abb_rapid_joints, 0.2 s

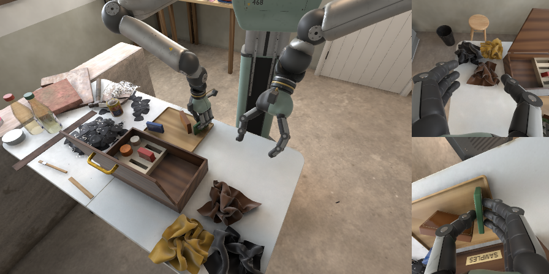R joints 68 55 -108 128 -67 -31 101, 311 -237 58, 0 0 -100, 54 84 0, 10, tips 0 -15 145, 23 12 147, 0 13 146, -23 12 147. L joints 106 22 -117 117 -47 -39 -115, 583 -3 279, 66 -27 -70, -37 -93 0, 79, tips 0 49 145, 23 -48 146, 0 -47 147, -23 -48 146. Torso joints 783. Base. Camera 978 -32 729, -65 -18 -74, -22 97 -4
T_ROB_R: MoveAbsJ [68.3,55.1,-107.9,127.5,-67.3,-31.5,100.5], vmax, fine, tool0;
T_ROB_R: g_MoveTo 10.4;
T_ROB_R: Set_thumb [0.0,-15.3,145.0];
T_ROB_R: Set_index [23.0,11.9,146.8];
T_ROB_R: Set_middle [0.0,12.8,146.5];
T_ROB_R: Set_ring [-23.0,12.4,146.7];
T_ROB_L: MoveAbsJ [106.0,22.0,-117.3,117.4,-46.7,-38.7,-115.1], vmax, fine, tool0;
T_ROB_L: g_MoveTo 78.9;
T_ROB_L: Set_thumb [0.0,49.1,145.0];
T_ROB_L: Set_index [23.0,-47.8,146.5];
T_ROB_L: Set_middle [0.0,-47.5,146.9];
T_ROB_L: Set_ring [-23.0,-47.7,146.4];
Set_torso [783.0];
Set_base [0.0,0.0,0.0];

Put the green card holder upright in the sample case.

T_ROB_R: g_MoveTo 5.9;
T_ROB_R: Set_thumb [0.0,-16.3,145.0];
T_ROB_R: Set_index [23.0,11.9,145.8];
T_ROB_R: Set_middle [0.0,7.8,146.5];
T_ROB_R: Set_ring [-23.0,13.4,146.7];
T_ROB_L: g_MoveTo 79.1;
T_ROB_L: Set_thumb [0.0,49.2,144.9];
T_ROB_L: Set_index [23.0,-47.4,146.8];
T_ROB_L: Set_middle [0.0,-47.6,146.9];
T_ROB_L: Set_ring [-23.0,-47.8,146.3];
